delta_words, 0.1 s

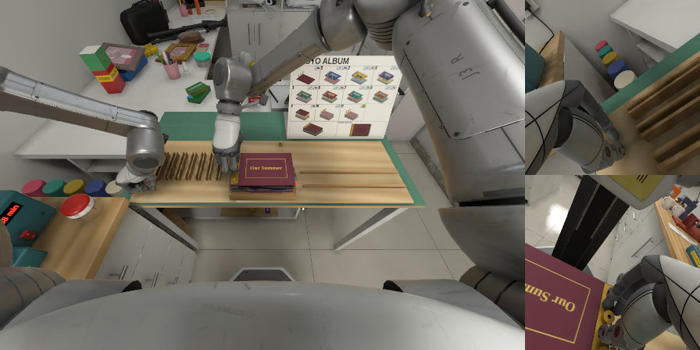R -84 424 337, -1 100 0, -20 0 -98, 20, tips 16 33 134, 26 69 135, 7 69 135, -10 43 72. L -384 513 305, 0 100 0, 100 0 0, 0, tips 17 -41 133, 18 -62 134, 7 -47 79, -11 -44 69. Base. Head 0 55. Camera 537, 0 82 57, 100 0 0

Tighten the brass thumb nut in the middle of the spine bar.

R down 1 tipright 1 close 1t500500500i500500500r500501500 L down 5 tipaway 0 open 3t500504501i499496501m500500500r500500500 B500500500 E500500
